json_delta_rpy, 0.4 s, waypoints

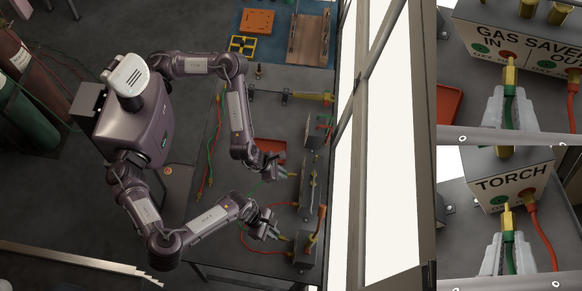R 579 -254 102, 58 -12 -80, -20 -98 0, 13. L 583 -11 104, 60 11 -79, 17 -99 -1, 13. Base. Camera 528 -597 1493, -14 43 -89, 98 19 -7

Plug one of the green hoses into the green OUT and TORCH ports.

{"right": {"position": {"x": 14.8, "y": -4.2, "z": -36.2}, "rotation": {"roll": -0.1, "pitch": -0.2, "yaw": 11.2}, "grip": 0.00}, "left": {"position": {"x": 13.4, "y": -49.0, "z": -35.7}, "rotation": {"roll": -0.1, "pitch": -0.1, "yaw": -10.2}, "grip": 0.00}, "base": {"forward": 0.1, "left": 0.1, "turn_left": 0.0}}
